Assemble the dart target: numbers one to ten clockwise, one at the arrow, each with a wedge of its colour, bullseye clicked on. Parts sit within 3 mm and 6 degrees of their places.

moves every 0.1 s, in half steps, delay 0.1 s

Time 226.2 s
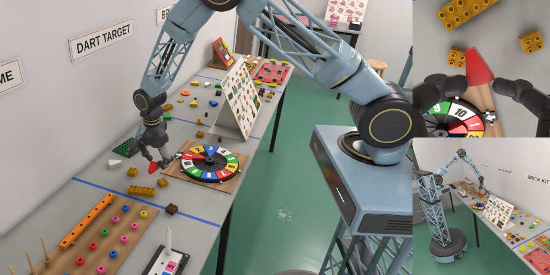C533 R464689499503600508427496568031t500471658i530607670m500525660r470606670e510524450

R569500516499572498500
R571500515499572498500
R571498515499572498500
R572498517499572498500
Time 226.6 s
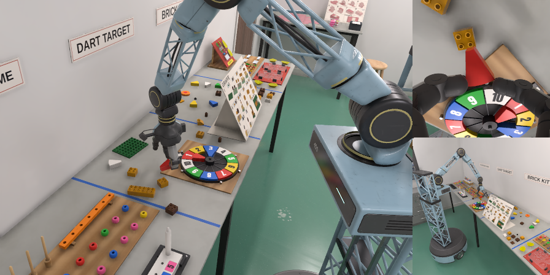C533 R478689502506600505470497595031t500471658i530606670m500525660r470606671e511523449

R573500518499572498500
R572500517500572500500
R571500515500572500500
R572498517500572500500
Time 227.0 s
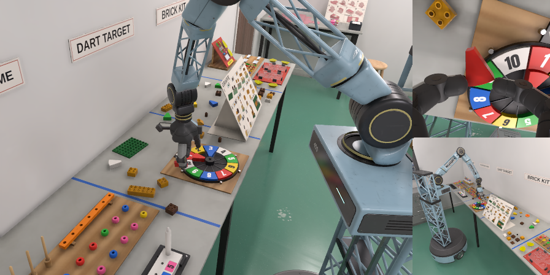C533 R493689505507600501521498598031t500471658i530606670m500525660r470606671e513521451

R572500517500570500500
R572500517500570500500
R572500517500572500500
R571502515500572500500
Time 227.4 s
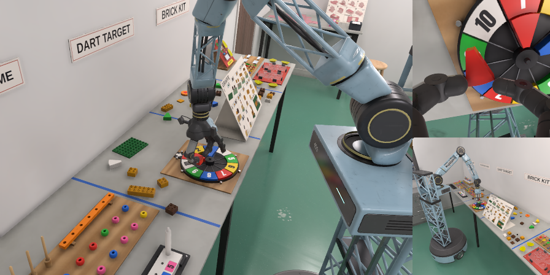C533 R507688509506600497566498575031t500471658i530606670m500525660r470606671e515519455

R572504517500572500500
R568514515500566500500e508504534
R559526513500558500500e502514540
R539534509500540500500e498520538
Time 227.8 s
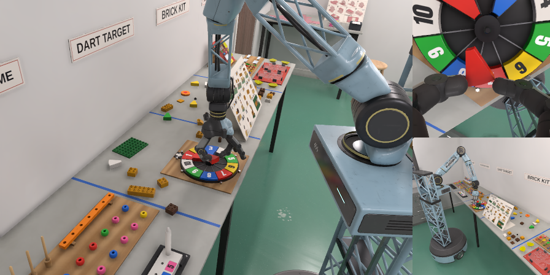C533 R521690512503600495594499535031t500471658i530606670m500525660r470606671e518518461

R518530504e496520528
R506520501500504500500e496514515
Rm500497499r500501499e496506505
Ri500502499r500503498
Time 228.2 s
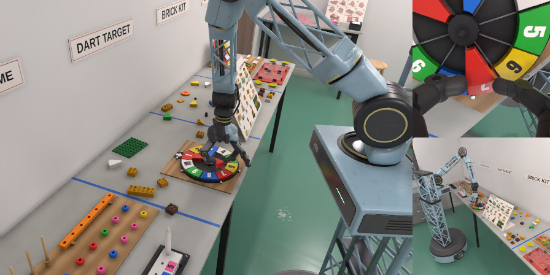C533 R525696512502600494598499522031t500471658i530606670m500525660r470606671e518522468

Ri500503498
Rr500503498
R497500500501500502500
R497502500508500504500
R499502496512498506500
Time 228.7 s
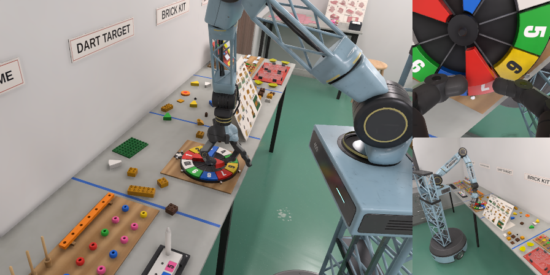C533 R525696512502600495598499522031t500471658i530609669m500525661r470609669e518522468

R499502496516498508500e531476529
R499502496516498508500
R503502498514498505500
R503506498
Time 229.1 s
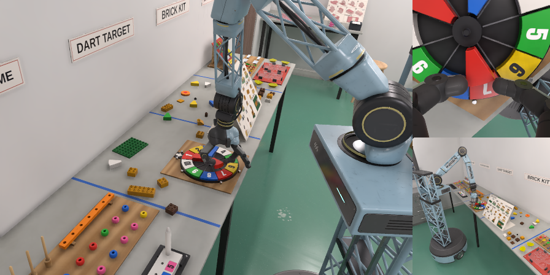C533 R525697512497600504597502523031t500471658i530609669m500525661r470609668e523518473

R500510500e489510495
R497512500e484516492
R500512500e486514495
R502510499e489512498
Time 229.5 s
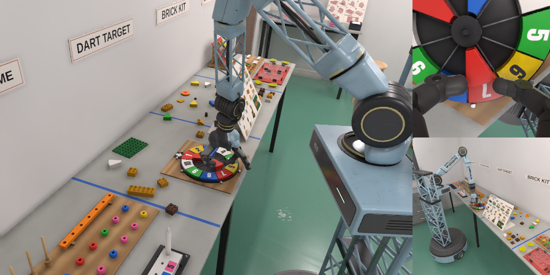C533 R525698512496600507597502524031t500471658i530609669m500525661r470609668e523519474

R502512499e489514498
R500512500e489514498
R500512500e490512497
Re494508499
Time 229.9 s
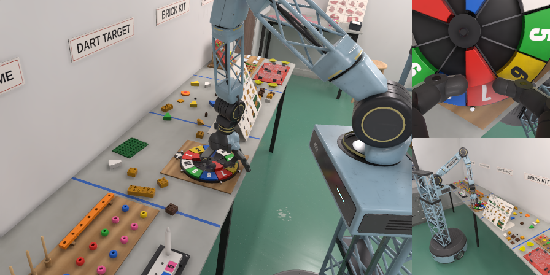C533 R525701512496600507597502524031t500471658i530609669m500525661r470609668e521521474

hold
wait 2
Rt500502499i500501499m500498499r500501500
Rt500501500i500501500m500499500
R500498500t500499500i500500501m500501500r500499500
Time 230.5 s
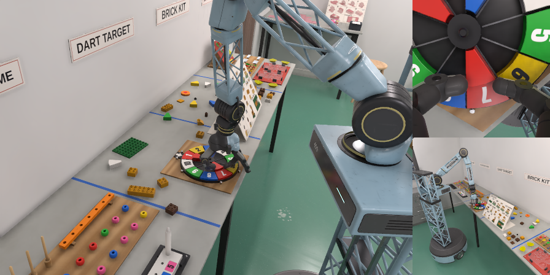C533 R525702512496600507597502524031t500471658i530609668m500525661r470610668e520522474

Ri500499501r500499500
Rt500498500m500502500
Rt500497500i500505496m500504500r500506496
Rt500499500i500510492r500510493
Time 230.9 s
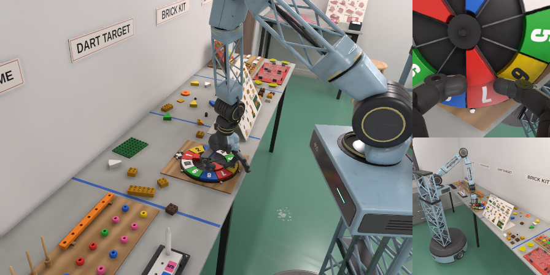C533 R525701512496600507597502524032t500470658i530609669m500526661r470609668e520522474

Ri500512491r500511492
Ri500510492r500509493
Rr500506495e511496515
Ri500503497r500504497e521492529
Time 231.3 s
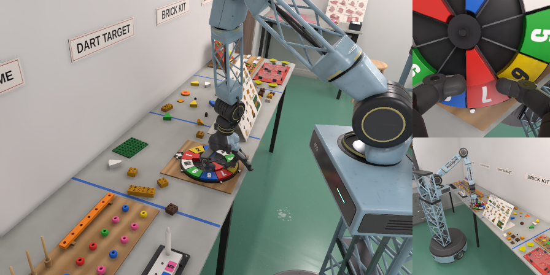C533 R525701512496600507597502524037t500469658i530621660m500529661r470620661e520522474

Ri500502498m500499500r500503498e527490537
Re529490536
Re526492533
Re524494529
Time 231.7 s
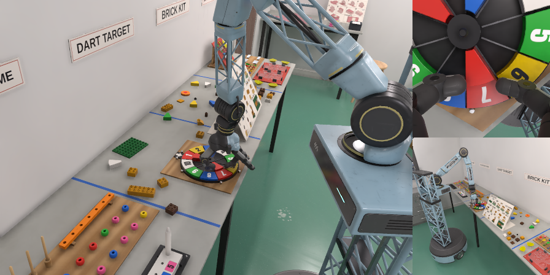C533 R525701512496600507597502524036t500469658i530624657m500529661r470625657e525520480

Re522494526
R500500500
Re515496521
hold
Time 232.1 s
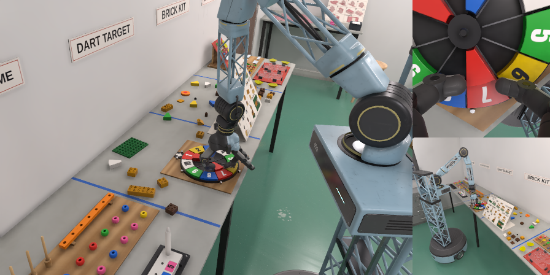C533 R525701512496600507597502524036t500469658i530624657m500528661r470625657e529519485

R500496500t500498500m500503500e520492520
R500486500t500495500m500506500e531484519
R497472500e551470529
R488458501500504500500e570462538
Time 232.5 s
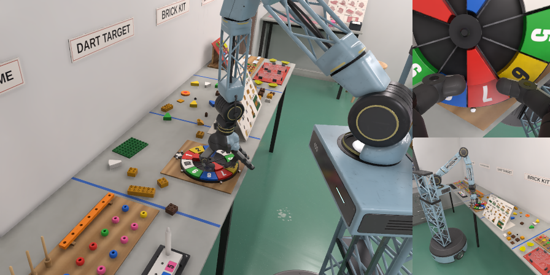C533 R525700512496600507597502524040t500468658i530624657m500531661r470625657e532517488

R478454501498508501500m500501499e580462545
R448456503497516500500e575476552
R414464504496526498500e555496551
R384476503496536498500e521518542
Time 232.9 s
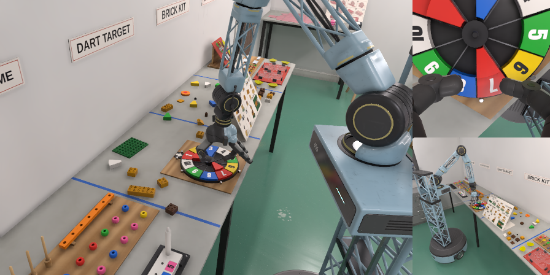C533 R520692512497600507598502518046t500464658i530624657m500534660r470625657e546511495

R372490505496540498500e490534530
R369496504497540500500e467542516
R370500506497540500500
R370500506497540500500
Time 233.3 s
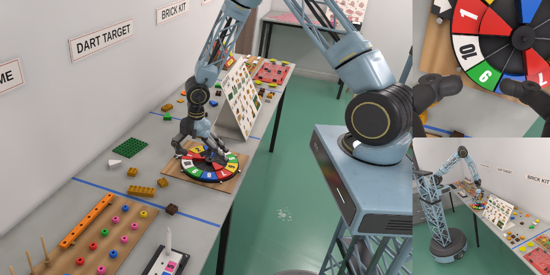C533 R496688513501600505600500492046t500464658i530624657m500534660r470625657e546516502

R369500507497542500500
R368500505497542500500e453562507
R368502505497540500500e456572515
R370500506498540501500e459578518
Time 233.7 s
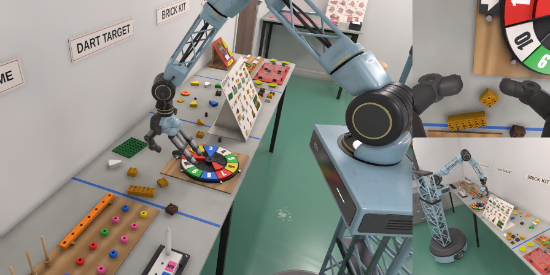C533 R469688514503600502593498463046t500464658i530624657m500534660r470625657e536527503

R370500506498540501500e460584520
R373502506498540501500e455588510
R376504507497538502500e452592503
R378510505497538502500e449596491
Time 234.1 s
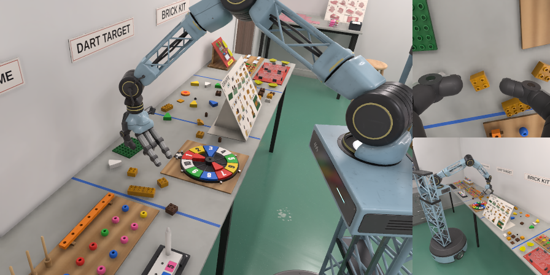C533 R443688516505600499579496438046t500464658i530624657m500534660r470625657e527545507

R382518505498538504500e441598477
R405536505500530503500e450600479
R435550503500520503500e467592489
R470552502e484568499
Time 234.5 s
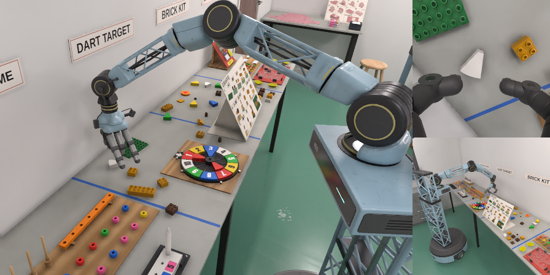C533 R420692517504600496560494420046t500464658i530624657m500534660r470625657e516565503

R488540501502502503500
R497522500
hold
R501502502
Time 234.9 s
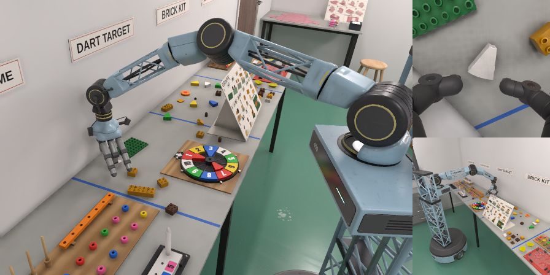C533 R416700517503600496557495418046t500464658i530624657m500534660r470625657e514576503

hold
hold
R502506499
R504514499
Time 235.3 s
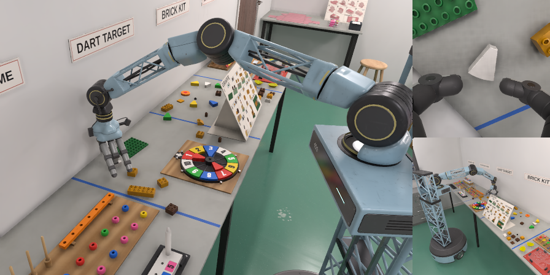C533 R416700517502600496557496418046t500464658i530624657m500534660r470625657e514575503

R504520499500502500500
R502520499
R500514500
R500510500
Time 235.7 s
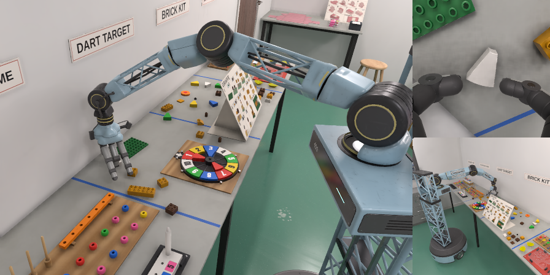C533 R416704517502600496556496418046t500464658i530624657m500534660r470625657e514577503

hold
hold
Rm500498500
Rt500504500m500495500
Rt500507500m500492500
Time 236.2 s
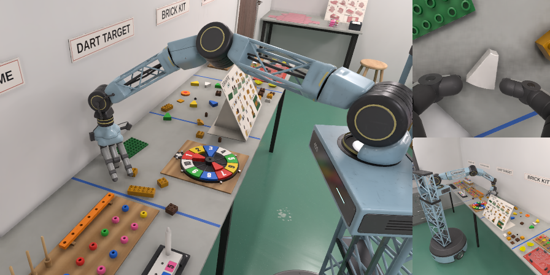C533 R416705517502600496556496418045t500464658i530624657m500533660r470625657e513578503

Rt500510500m500490500
Rt500506500m500495500
Rt500501500m500500501
Rt500499499i500498501m500497499r500499501
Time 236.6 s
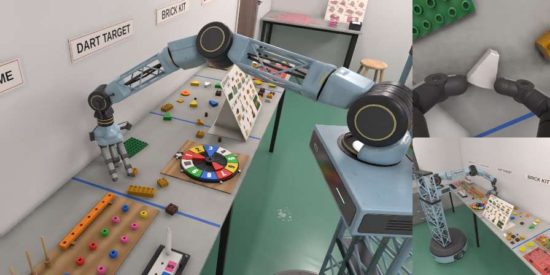C533 R416705517502600496556496418032t500471659i530624657m500526660r470625657e513578503

Rt500500498i500493506m500496498r500495504
Rt500502499i500493506m500495498r500493506
Ri500493505r500493506
Ri500492506r500492506
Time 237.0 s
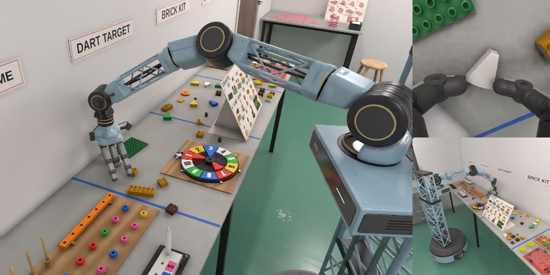C533 R416705517502600496556496418031t500470658i530618662m500525659r470619662e513578503

Ri500492506r500494504
Rr500497502
Ri500493504r500496503
R500494500t500502499i500495503r500494504
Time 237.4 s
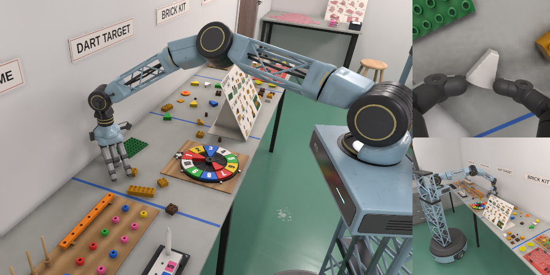C533 R416705517502600496556496418031t500470658i530610668m500525660r470613666e513578503

R500484500r500496503
R500464500500498500500
R503444500500496500500
R517436503500482500500
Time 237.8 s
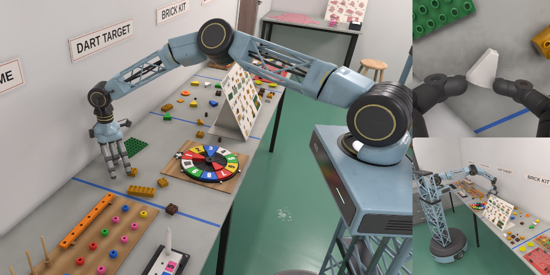C533 R416700517502600497557496418031t500470658i530606671m500525660r470609669e514576503

R540438508500460500500
R563454511500440500500t500503499i500499500m500496499r500501499
R571470515498430501500
R572488514497428500500
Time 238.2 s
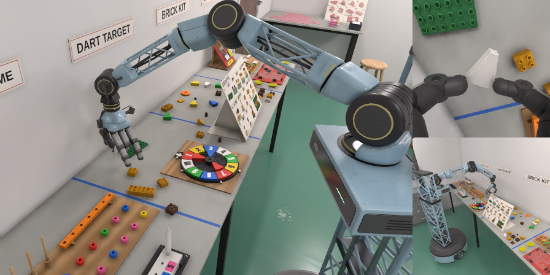C533 R425689519503600498579497439031t500471658i530605671m500525660r470609669e521564508

R572496514497428500500r500498501
R574500513499428498500
R575500514500428500500e553474538
R572498514500428500500r500497501e554476537
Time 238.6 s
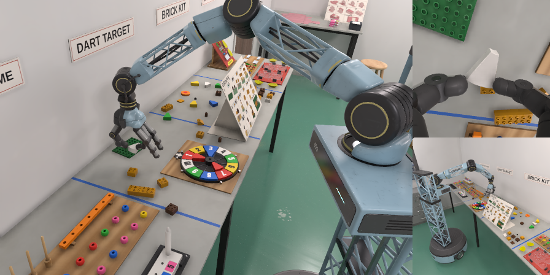C533 R440689521504600499599496486031t500471658i530605671m500525660r470608670e533557518

R573498516497428500500e557480537
R573500516497428500500e560484538
R573500516499428498500
R574500513499428498500
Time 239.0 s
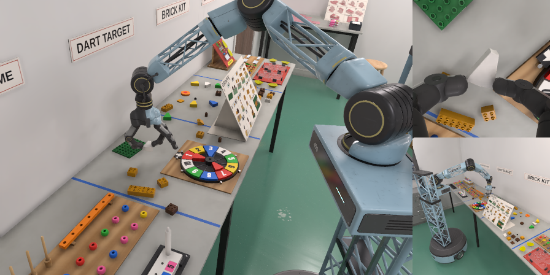C533 R455689525504600500593496537031t500471658i530605671m500525660r470605671e544552525

R574498513499428498500
R575500514499428498500
R572500514497428500500
R572500514497430500500
